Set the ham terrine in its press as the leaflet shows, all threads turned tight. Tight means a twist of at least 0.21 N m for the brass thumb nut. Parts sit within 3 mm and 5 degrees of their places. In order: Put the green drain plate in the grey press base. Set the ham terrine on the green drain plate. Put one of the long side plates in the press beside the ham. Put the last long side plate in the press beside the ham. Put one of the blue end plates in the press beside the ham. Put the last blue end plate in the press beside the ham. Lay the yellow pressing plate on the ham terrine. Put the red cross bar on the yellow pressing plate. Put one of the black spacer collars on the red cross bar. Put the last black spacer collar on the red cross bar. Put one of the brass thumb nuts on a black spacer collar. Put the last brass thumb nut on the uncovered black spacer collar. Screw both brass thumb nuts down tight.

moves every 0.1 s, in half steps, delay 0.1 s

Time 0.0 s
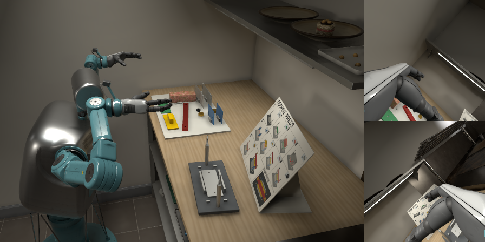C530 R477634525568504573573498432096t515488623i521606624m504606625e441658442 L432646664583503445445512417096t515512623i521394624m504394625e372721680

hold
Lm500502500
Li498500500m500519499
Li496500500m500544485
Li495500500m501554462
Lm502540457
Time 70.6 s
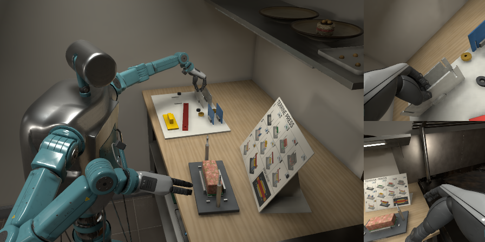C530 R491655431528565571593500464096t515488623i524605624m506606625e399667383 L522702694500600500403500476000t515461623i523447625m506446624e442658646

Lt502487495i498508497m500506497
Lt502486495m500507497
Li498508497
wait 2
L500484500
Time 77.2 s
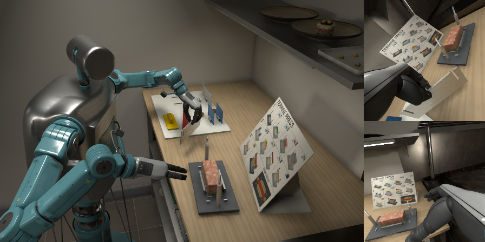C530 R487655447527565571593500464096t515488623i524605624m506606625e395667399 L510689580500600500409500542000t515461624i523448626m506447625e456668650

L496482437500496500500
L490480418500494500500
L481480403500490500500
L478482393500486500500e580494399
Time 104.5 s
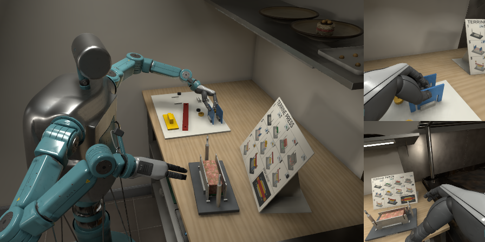C530 R487655447527565571593500464096t515488623i524605624m506606625e395667399 L536703637515577438403500477000t515461624i523446625m506446625e435651664

hold
L499500502
hold
hold
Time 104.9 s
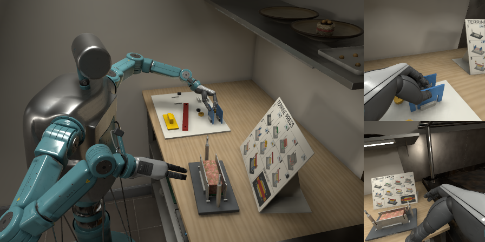C530 R487655447527565571593500464096t515488623i524605624m506606625e395667399 L536703637515577438403500477000t515461624i524446625m506446625e435651664

L500496500
L500482500
L499464497500502500500
L495446485500508500500
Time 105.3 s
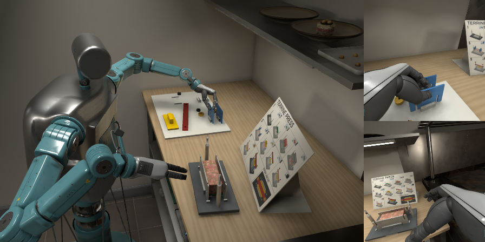C530 R487655447527565571593500464096t515488623i524605624m506606625e395667399 L535700637515577437403500477000t515461624i524446625m506446625e434650664

L493434469500514500500
L487444447500526500500
L482462428500534500500
L480476416500538500500
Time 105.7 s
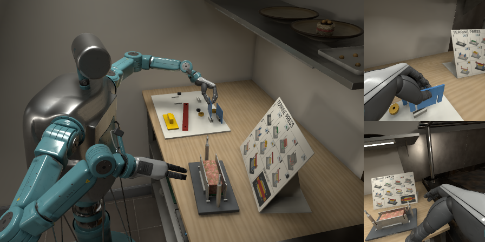C530 R487655447527565571593500464096t515488623i524605624m506606625e395667399 L532689626504577436400500494000t515461624i524446625m506446625e435649664

L481486414500540500500e529500492
L479492414500540500500
L480496412498540499500
L477502409497540501500
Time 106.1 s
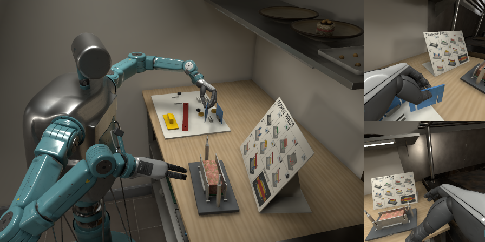C530 R487655447527565571593500464096t515488623i524605624m506606625e395667399 L527687608486577438403501523000t515461624i524446625m506446625e441649662

L477504409500538500500
L479504414500532500500
L481506423500526500500
L486506445500518500500
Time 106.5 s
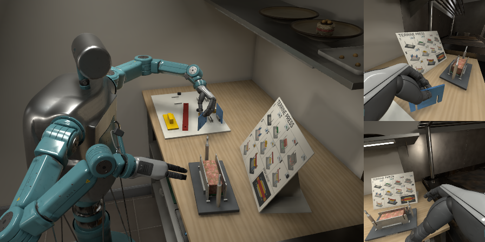C530 R487655447527565571593500464096t515488623i524605624m506606625e395667399 L522688590471577443411501546000t515461624i524446625m506446625e449652658

L491504464500510500500
L494502483e505494498
hold
hold
